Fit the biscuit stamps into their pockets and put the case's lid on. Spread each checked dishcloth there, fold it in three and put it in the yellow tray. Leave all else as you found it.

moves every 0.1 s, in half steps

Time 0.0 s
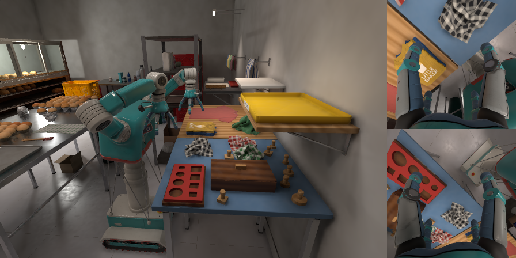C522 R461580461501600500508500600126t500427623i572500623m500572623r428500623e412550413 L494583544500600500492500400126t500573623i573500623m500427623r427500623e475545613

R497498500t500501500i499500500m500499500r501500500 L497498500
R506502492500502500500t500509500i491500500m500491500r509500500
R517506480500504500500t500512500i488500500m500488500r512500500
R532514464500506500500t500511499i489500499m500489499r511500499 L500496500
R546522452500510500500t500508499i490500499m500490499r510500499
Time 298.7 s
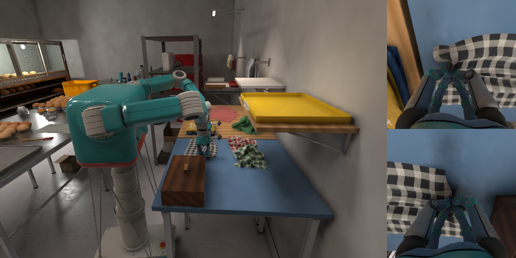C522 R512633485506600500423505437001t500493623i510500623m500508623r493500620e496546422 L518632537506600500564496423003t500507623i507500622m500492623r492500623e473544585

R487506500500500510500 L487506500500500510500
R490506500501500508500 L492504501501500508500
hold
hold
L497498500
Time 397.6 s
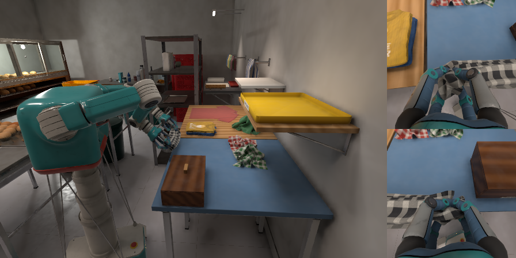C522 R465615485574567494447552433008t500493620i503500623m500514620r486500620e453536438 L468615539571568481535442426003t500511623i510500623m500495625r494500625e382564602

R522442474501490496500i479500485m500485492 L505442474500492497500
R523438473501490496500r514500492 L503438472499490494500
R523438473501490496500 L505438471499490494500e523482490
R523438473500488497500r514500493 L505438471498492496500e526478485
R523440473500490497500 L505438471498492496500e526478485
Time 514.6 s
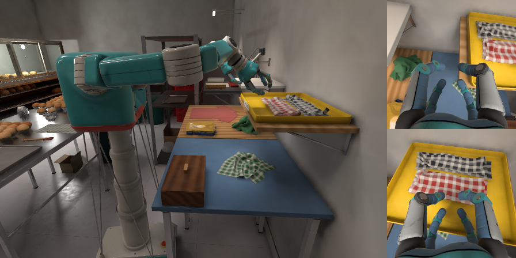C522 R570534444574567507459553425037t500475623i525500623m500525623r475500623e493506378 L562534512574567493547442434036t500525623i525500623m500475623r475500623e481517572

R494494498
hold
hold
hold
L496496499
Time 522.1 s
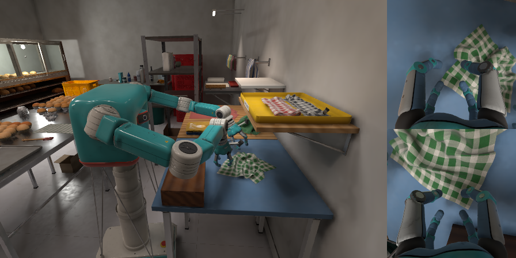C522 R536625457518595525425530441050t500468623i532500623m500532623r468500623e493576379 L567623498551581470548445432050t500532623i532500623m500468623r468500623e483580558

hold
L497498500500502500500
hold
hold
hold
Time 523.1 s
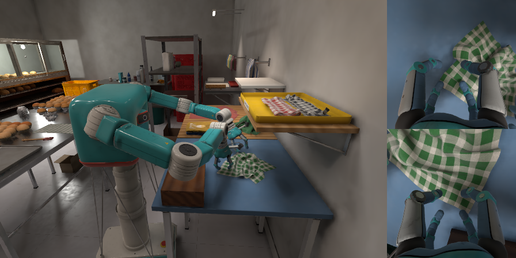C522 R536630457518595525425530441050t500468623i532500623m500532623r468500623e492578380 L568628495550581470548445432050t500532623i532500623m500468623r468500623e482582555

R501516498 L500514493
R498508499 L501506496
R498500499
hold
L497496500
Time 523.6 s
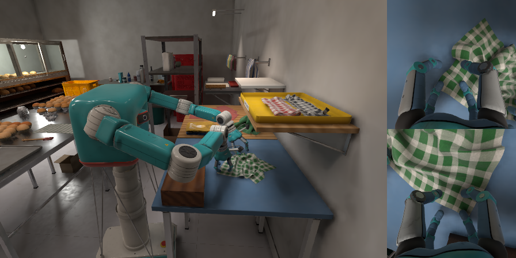C522 R536633457518595525425530441050t500468623i532500623m500532623r468500623e492579380 L568630494550581470548445432050t500532623i532500623m500468623r468500623e482583553

hold
hold
hold
R497500500 L498500499
hold
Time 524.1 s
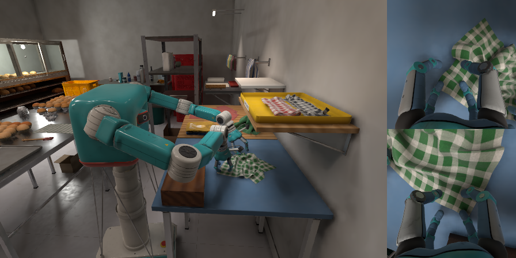C522 R536633457518595525425530441050t500468623i532500623m500532623r468500623e492579380 L568630494550581470548445432050t500532623i532500623m500468623r468500623e482583553

R497502500 L497502500
R500502500
R500502500 L497502500
L500502500m500498501
hold
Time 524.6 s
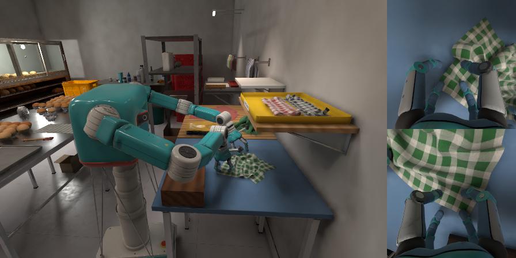C522 R536633457518595525425530441049t500468623i532500623m500531623r468500623e492580380 L568631495550581470548445432048t500532623i532500623m500470622r469500623e482583553

Lm500497501
Rm500502501 Lm500496501
Lm500496502r499500501
Lm500495502
Rm500503501
R499502502 L499502502m500495501
R499502504 L494502508m500494501
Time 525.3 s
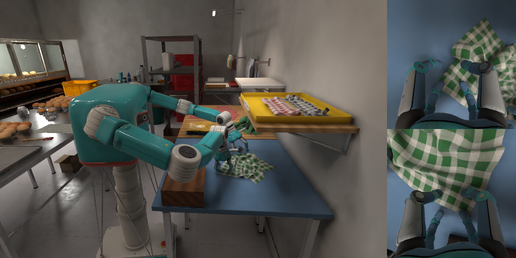C522 R536634457518595525425530441049t500468623i532500623m500531623r468500623e492580380 L568631495550581470548445432048t500532623i532500623m500470623r468500624e482583553

R500500510 L491502516500500503500
R501500516m500504502 L486502525499500504500m500493501
R500502517 L483502530499500504500
R500502517500500497500 L481502531501502506500m500492502
R500502517 L481502531500502507500
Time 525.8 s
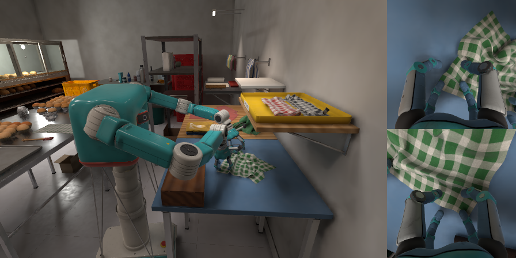C522 R537633461519595524426530440049t500468623i532500623m500531623r468500623e493580383 L564631501547583470550447431048t500532623i532500623m500470623r468500624e481584560

R500502520m500504501 L481502531m500491502r501500499
R500502520 L481502531499500504500m500491502
R501502518 L481502531500500507500m500491502
R500500517m500504501 L481502531500502507500m500490502
R498500519500500497500 L481504531499502504500
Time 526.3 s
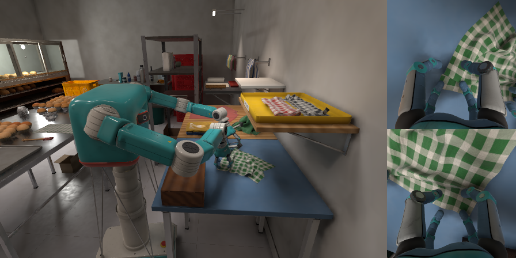C522 R537633466519595524426530440050t500468623i532500623m500532623r468500623e494580388 L559631509543585468551449431049t500532623i532500623m500470623r469500623e478584568

R498502519 L480504533499500504500
R497502518 L479502531501500506500
R495502516 L478502529500502507500m500489502
R495502516 L478502529498502506500
R495502516498500499500 L477504527501502506500
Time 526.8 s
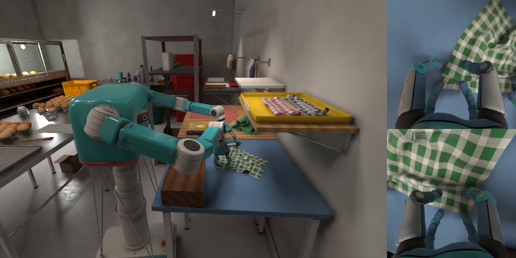C522 R537633470520595524426531440050t500468623i532500623m500532623r468500623e495580392 L554631517538586467553451431050t500532623i532500623m500469623r469500623e475584576

R494500518 L472504527501500506500
R492502517498502499500 L472502524501500506500
R491502516 L471502521501500506500
R489502514500500497500 L469504521500502507500m500490501
R489500514498500496500 L470504520500502507500
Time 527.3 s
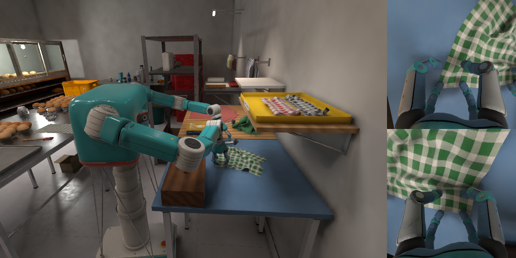C522 R535633474522595522426531440050t500468623i532500623m500532623r468500623e495580395 L547631522534588468555454430051t500532623i532500623m500468623r469500623e471584583

R488502516 L470502520502500507500
R488502516498500499500m500503501 L470502520502500507500
R485502514498500499500 L468502519501500506500
R483500512 L468504519501502506500
R483500512498500499500 L468502519501502506500m500493501
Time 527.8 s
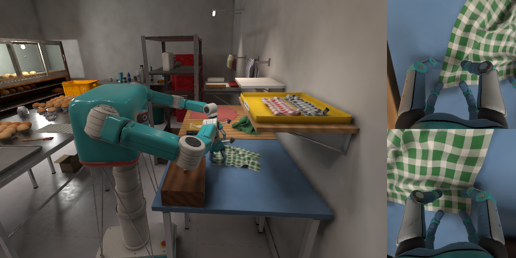C522 R532633478523595521426531440050t500468623i532500623m500531623r468500623e495580398 L539631527529591469557458429052t500532623i532500623m500467623r469500623e467584588

R484502511 L467502517501500506500
R482502511498500499500 L466502515501500506500m500493502
R476500512 L466502515501500506500
R470500513m500505502 L466502512502500504500m500494502
R467502510 L464502511503500502500
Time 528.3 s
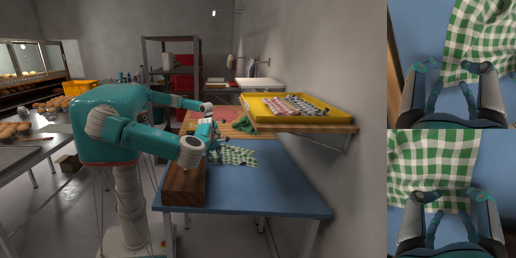C522 R526633481523595520427531440048t500468623i532500623m500530623r468500623e495581400 L530632531525592470558461429051t500532623i532500623m500467623r469500623e463583594

R466502509m500506501 L464502511503500502500
R467500507499500502500 L466502509503500502500
R465502506 L464502508503500502500m500494501
R465502506m500506501 L464502508502500504500m500495501
R464502508497500500500 L464502508502500504500
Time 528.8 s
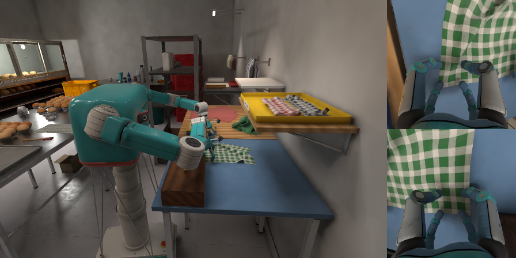C522 R517633483523595519426530439049t500468623i532500623m500531623r468500623e495582401 L521632533523593472559464428051t500532623i532500623m500467623r469500623e459582599

R464502508m500507502 L467502507503500502500
R465500506499500502500 L467502507503500502500
R465502506 L464502508503500502500
R466502505 L467502507503500502500m500495501
R472502504 L474502505
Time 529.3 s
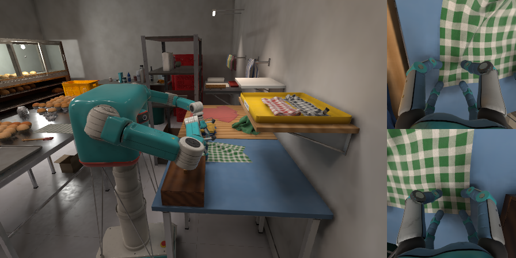C522 R509633485522596518426529439049t500468623i532500623m500531623r468500623e495583403 L513632535521595475560467427051t500532623i532500623m500468623r469500623e455582602

R480502503 L482502504502500501500
Rm500507501
L496500502
hold
Rm500508502
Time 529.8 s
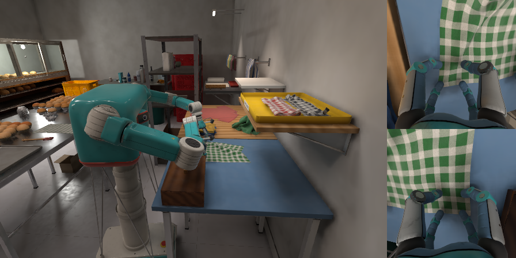C522 R507633485522596518426529439049t500468623i532500623m500531623r468500623e494584403 L512632535521595476560468427050t500532623i532500623m500468623r469500623e454581603

hold
R494502501 L494500501
R487502500499500502500 L489502502500500503500
R479502501 L480502503
R470502503 L472502504502500501500
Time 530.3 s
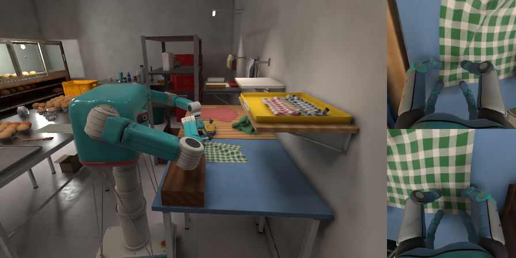C522 R504633485521596518426528439050t500468623i532500623m500532623r468500623e494584404 L509633535520595476560469426050t500532623i532500623m500469623r469500623e453581604

R465502503 L466500505503500502500
R464502505499502502500 L465502503
R465502503 L466502505502500501500
R465502503499500502500 L466502505503500502500
R464502505 L466502505
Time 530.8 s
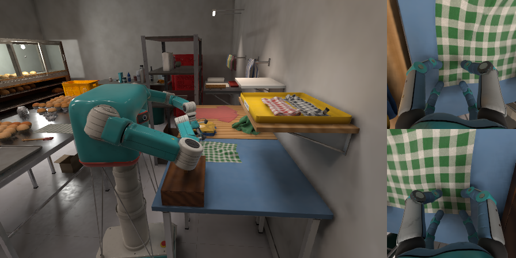C522 R495633487520596517425527439050t500468623i532500623m500532623r468500623e494586406 L500633536518596479561472426050t500532623i532500623m500469623r469500623e449580607

R464500505 L465500503502500504500
R465502503497500500500 L465500503m500493502
R465502503m500507501 L466502505503500502500
R464502505m500507501 L466502505
R466500505 L466500505503500502500
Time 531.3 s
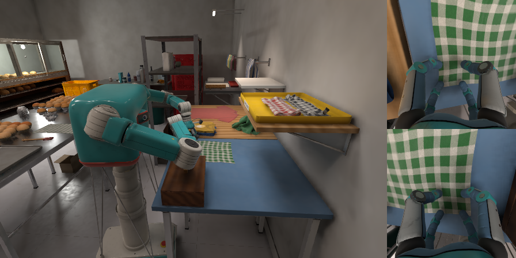C522 R486634488520597516425526439051t500468623i532500623m500532623r468500623e493587409 L491633538516597481561475425050t500532623i532500623m500469623r469500623e445579609

R465500503499500502500 L465500503
R465502503m500506501 L465502503500500503500
R465502503499500502500 L466502505502500504500
R465502503m500505501 L466502505503500502500
R469500504 L469500504
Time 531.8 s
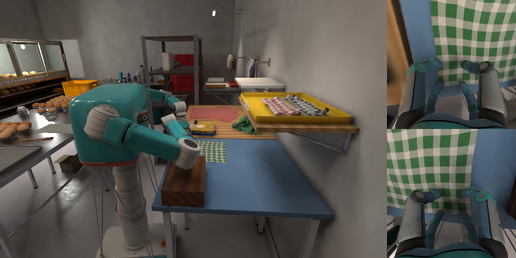C522 R477634489519597515425524439051t500468623i532500623m500532623r468500623e491589413 L483633538514598483562478424050t500532623i532500623m500468623r469500623e442579611

R475500503 L475500503502500501500
R483500502 L484500501m500494501
R493500500499500502500m500505501
hold
hold
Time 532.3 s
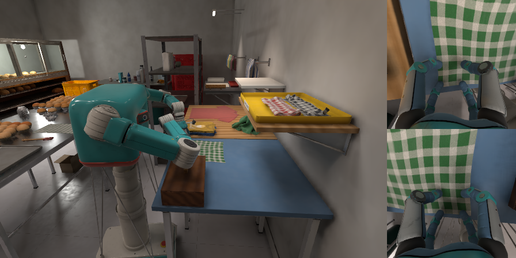C522 R475634490518597515424523439051t500468623i532500623m500533623r468500623e491590415 L480633539513598484562479424051t500532623i532500623m500468623r469500623e441578612

R500484500t500504500i496500500m500498501r504500500 L499484502t500496500i496500500m500502500r503500500
R506468499t500505500i495500500m500496500 L504468501t500495500m500505500r504500500
R525460497499500502500m500494499r504500500 L528460496502502501500i496500500
R549464492496500505500t500503499i495500499m500494498r504500499 L549462492505502504500t500493498i490500497m500512496r510500497
R567474491495500506500t500508497i488500496m500487496r512500496 L566474490506500505500t500499500i499500500m500503499r501500500
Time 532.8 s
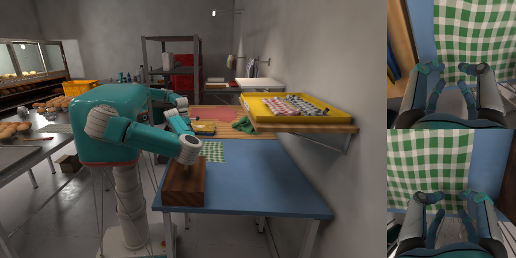C522 R482626489516598513424520438040t500474623i526500623m500527622r474500622e493585414 L488625538511598486562482423036t500524622i524500622m500476622r476500622e446575610

R574484491495500506500t500499500i499500500m500498500r501500500 L571486489506500505500i501500501
R574488491495500506500t500498501i503500501 L573490490506500505500
R574490491495500506500r495500502 L573490490506500505500m500498501
R577492491494500505500 L573492490506500505500
R576496490494500505500 L572496492506500505500
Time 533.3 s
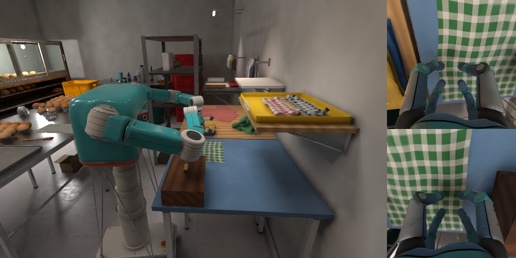C522 R503624486510599507423512437039t500474623i526500623m500526623r474500623e496579410 L508624535506600492563490423040t500526623i527500623m500473623r473500623e461576599

R574500491495500506500 L574502491505500504500
R574504491495500506500 L573504490506500502500
R574506491495500506500 L572506492506500502500
R573506490496500505500 L572506492505500504500
R573506490496500505500 L573506490505500504500
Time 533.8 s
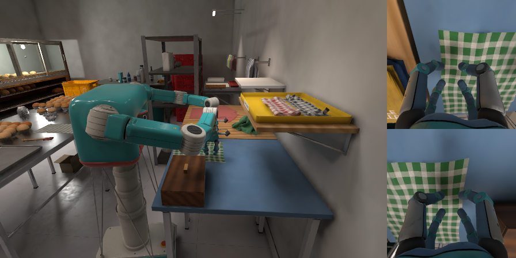C522 R524626483503600503422504437039t500474623i526500623m500526623r474500623e497575413 L528626533501600497563497422040t500526623i527500623m500473623r473500623e473575585

R573506490495500504500 L570506490506500502500
R558504493495500504500 L558504493506500502500
R541502496 L541502496
R520498497499500502500 L520498497
hold
